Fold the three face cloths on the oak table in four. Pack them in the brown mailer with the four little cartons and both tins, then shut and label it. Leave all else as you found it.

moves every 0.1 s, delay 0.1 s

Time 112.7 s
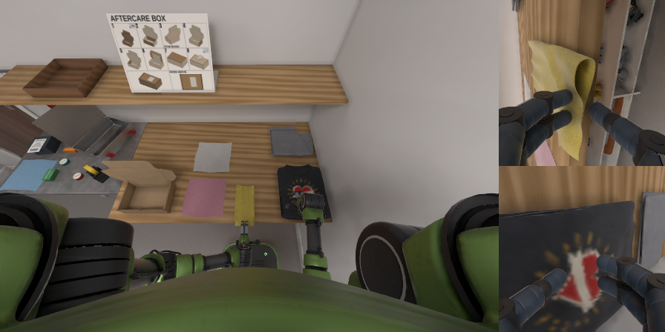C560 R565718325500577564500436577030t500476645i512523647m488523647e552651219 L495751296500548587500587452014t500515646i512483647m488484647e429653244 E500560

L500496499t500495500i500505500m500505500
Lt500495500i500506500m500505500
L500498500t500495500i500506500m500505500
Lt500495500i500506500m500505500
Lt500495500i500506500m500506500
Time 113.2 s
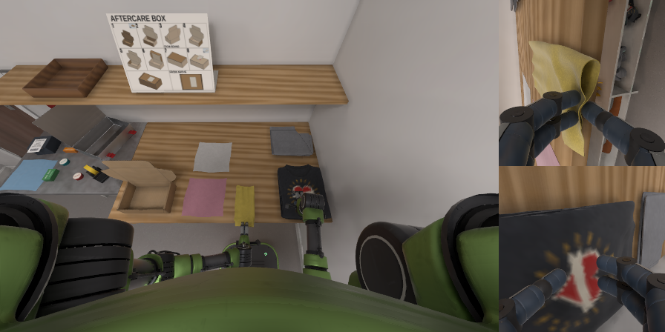C560 R565718325500577564500436577030t500476645i512523647m488523647e552651219 L495750296500550586500586450000t500507646i512492647m488491647e428653243 E500560

Lt500494499i500507499m500506499
Lt500497499i500508499m500507499
Lt500492496i500507497m500507497
Lt500483491i500514493m500513494
Lt500474485i500521489m500519490
Lt500473484i500522488m500521489
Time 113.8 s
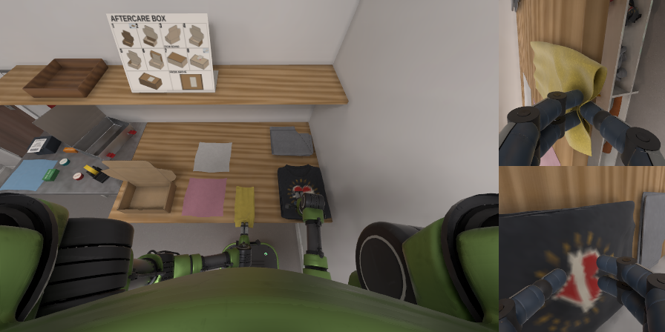C560 R565718325500577564500436577030t500476645i512523647m488523647e552651219 L495749296500550587500587450000t500506646i512494648m488494648e428653243 E500560

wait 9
L500500500
R500499500
Re500507499 Le495507499
Re500513498 Le491512498
Re500518498 Le488516498
Re500518498 Le489516498
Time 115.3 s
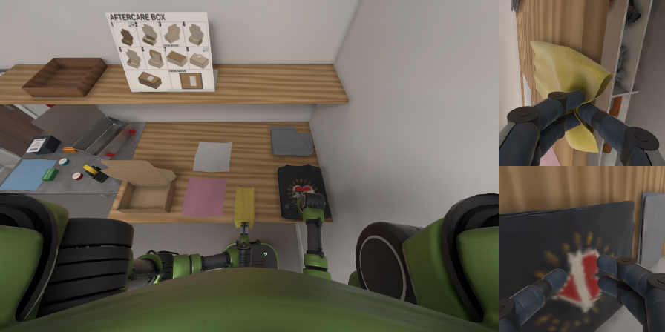C560 R565716325500577564500436577030t500476645i512523647m488523647e552651218 L495748296500550587500587450000t500504646i512494647m488494647e427653243 E500560

R500500499e500515499 Le491514498
Re500510499
R500500500
hold
hold
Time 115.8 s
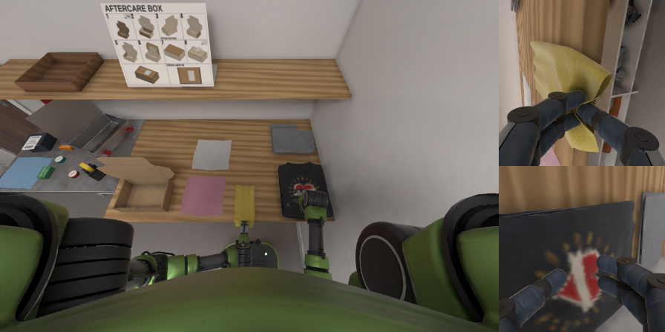C560 R565710325500577564500436577030t500476645i512523647m488523647e552650218 L495741296500550586500586450000t500504646i512495647m488494647e423652242 E500560

hold
L500494503496500500500
L500487507491500500500
L499482511488500500500
L500480513487500500500
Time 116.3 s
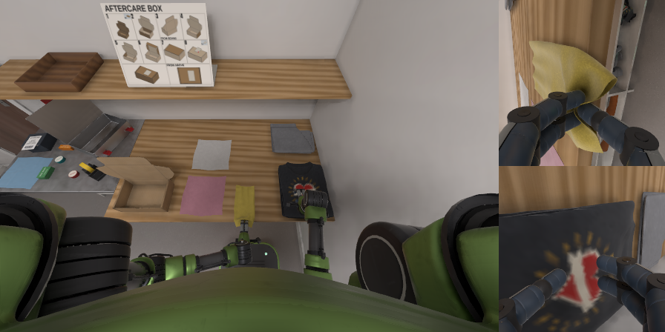C560 R565710325500577564500436577030t500476645i512523647m488523647e552650218 L495738298500557582500582443000t500504646i512495647m488494647e422652239 E500560

L500480516487500500500
L500481518487500500500
L500481521487500500500
L500482523487500500500
L500484526487499500500
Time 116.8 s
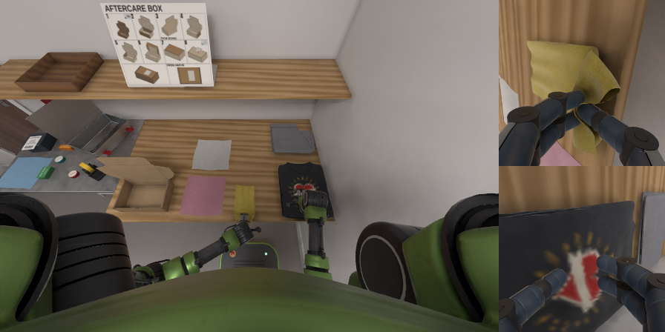C560 R565710325500577564500436577030t500476645i512523647m488523647e552650218 L494730306501573569499569427000t500504646i512495647m488494647e426652233 E500560

L501486527487499500500
L500488529487499500500
L500489530487500500500
L500491531486500501500
L500493532486500501500
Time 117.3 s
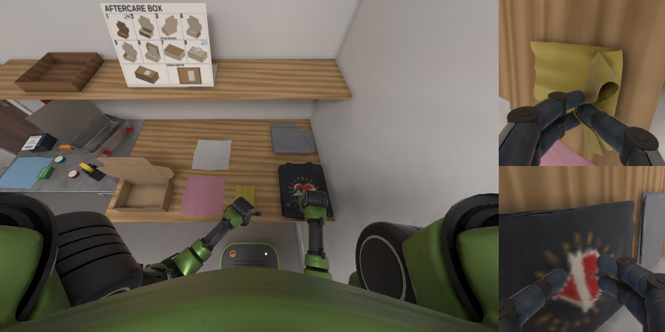C560 R565710325500577564500436577030t500476645i512523647m488523647e552650218 L494726316501584554500554416000t500504646i512495647m488494647e436654237 E500560

L500495532487500501500t500476485
L499497532487500500500
L500499532487500500500
L500501532487500500500
L500503530486500500500
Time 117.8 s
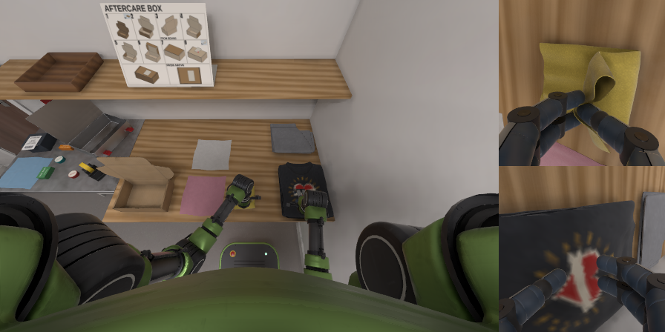C560 R565710325500577564500436577030t500476645i512523647m488523647e552650218 L495725332501594534499534406000t500504645i512495647m488494647e451654255 E500560

L499505529486499501500
L499507527486499501500
L499508525487500500500
L500510523487500500500
L500511521487500500500
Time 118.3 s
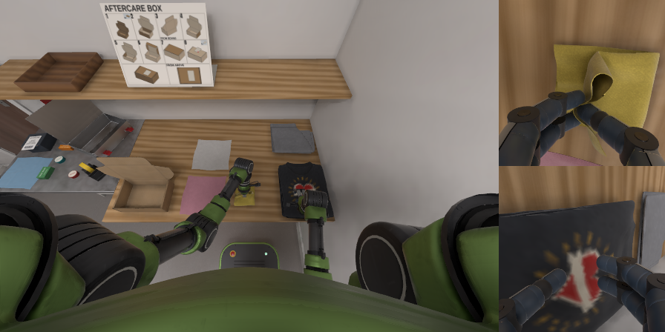C560 R565710325500577564500436577030t500476645i512523647m488523647e552650217 L494728342500599516500516401000t500503645i512495647m488494647e458650272 E500560

L500513518489500500500
L499514515492500500500
L499515512495500500500
L499514509
L499510505
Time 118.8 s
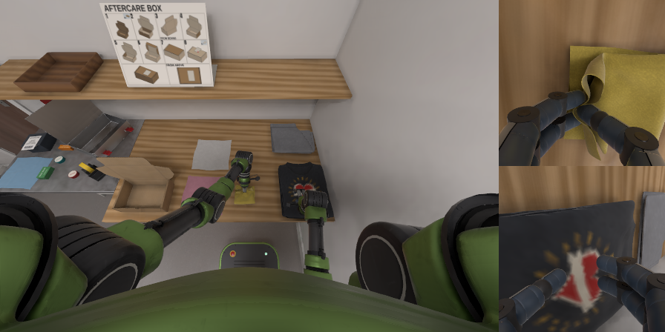C560 R565710325500577564500436577030t500476645i512523647m488523647e552650217 L494735349500600502500502400000t500503645i512495647m488494647e465640293 E500560

hold
hold
hold
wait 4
L499499498
hold
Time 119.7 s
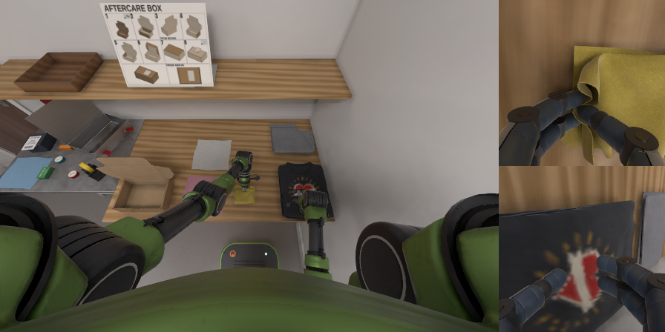C560 R565710325500577564500436577030t500476645i512523647m488523647e552650217 L494737350500600502500502400000t500503645i512495647m488494647e466637298 E500560

hold
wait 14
L499500502501500500500
L499501506502500500500t500482490i500517492m500516492
L500501509504500500500t500498497i500503497m500503497
L500501510505500500500t500504500i500499499m500499499
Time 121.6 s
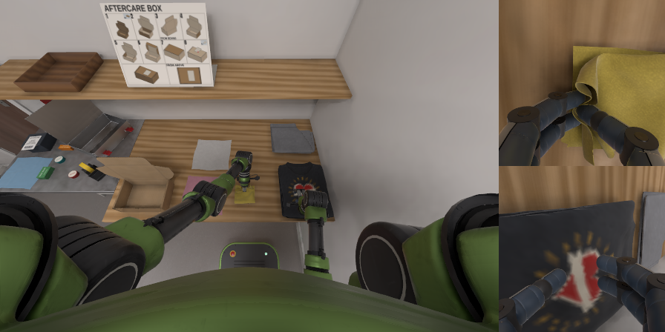C560 R565710325500577564500436577030t500476645i512523647m488523647e552650217 L494737351500600503500503400000t500503645i512494647m488494647e467637298 E500560

L500500512506500500500t500514500i500489499m500490499
L499500513506500500500t500508501i500495500m500495500
L499498514507500500500t500513501i500488500m500488500
L499496514508500500500t500504500i500496500m500496500
L500490512510500500500t500507500i500493500m500493500
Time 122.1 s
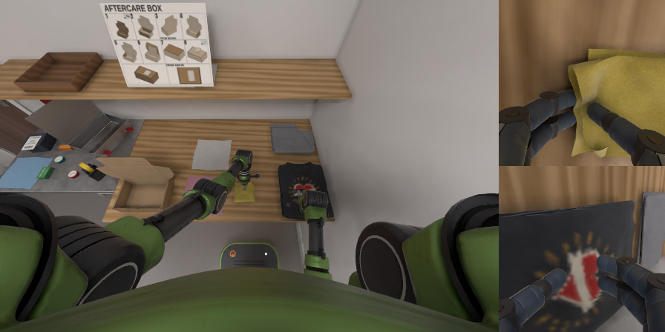C560 R565710325500577564500436577030t500476645i512523647m488523647e552650217 L494737358500599512500512401014t500517646i512485647m488485646e467636299 E500560

L501483506511500500500
L503477493512500500500t500503500
L505473481512500500500
L507472472513500500500
L508473471513500499500
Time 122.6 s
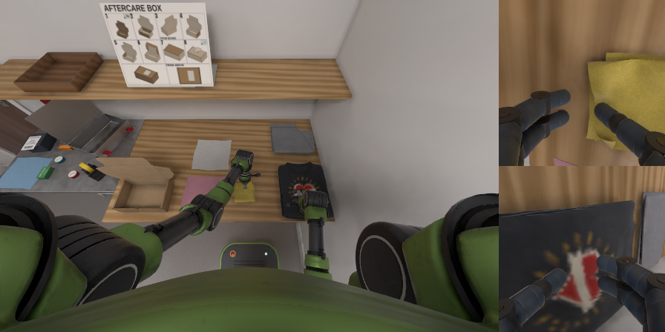C560 R565710324500577564500436577030t500476645i512523647m488523647e551650217 L495730358500596526500526404024t500521645i512480647m488480647e462645285 E500560

L505481478
hold
L501497496501500500500
hold
L500499499
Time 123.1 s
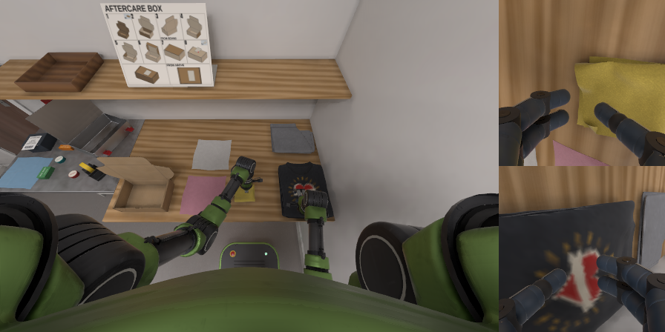C560 R565710325500577564500436577030t500476645i512523647m488523647e552650218 L497723351500593537500537407024t500521645i512480647m488480647e458651271 E500560

R498500499499500500500 L498499498t500501500i500499500m500499500
R488500501497500500500 L492498494502500500500
R476502506493500500500 L484497489504500500500t500503500i500497500m500496500
R463505511488500500500 L476495484506500500500t500503500i500497500m500497500
R454507515485500500500 L470493480507500500500t500504500i500496500m500496500
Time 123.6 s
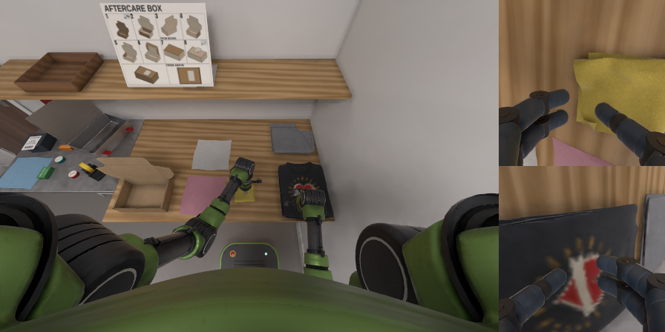C560 R561711326500579561501439579030t500476645i512523647m488523647e553651219 L495722350500592539500539408026t500522646i512479647m488479647e456652268 E500560

R449510517483500500500 L467493477508500500500t500503500i500496500m500497500
R447511517483500500500 L465494475508500500500t500504500i500496500m500496500
R447512517483500500500 L466494474508500500500t500504500i500496500m500496500
R447513518484500500500 L466494473508500500500i500497500m500496500
R448515519485499501500 L467495473508500501500t500504500i500496500m500496500
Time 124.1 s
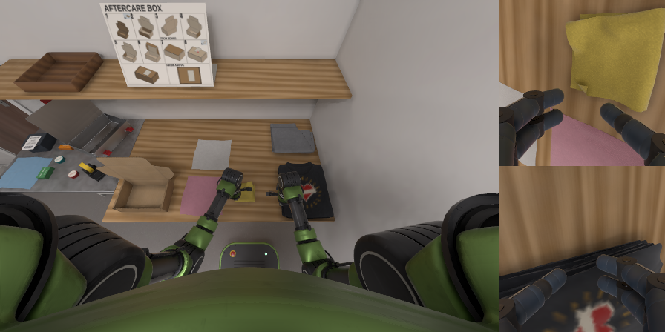C560 R538716333501592539501461592030t500476645i512523647m488523647e556655246 L480719339501587550500550413038t500528646i512473647m488473647e445655245 E500560

R448517520485499501500 L468495472508500501500m500496500
R449519520485500501500 L469496472508500500500t500505500i500495500m500495500
R450521519486500501500 L470496471507500500500m500497500
R453524515486500501500 L470497470506500500500t500506500i500494500m500495500
R456526511487500501500 L471497470506500501500t500503500i500496500m500497500
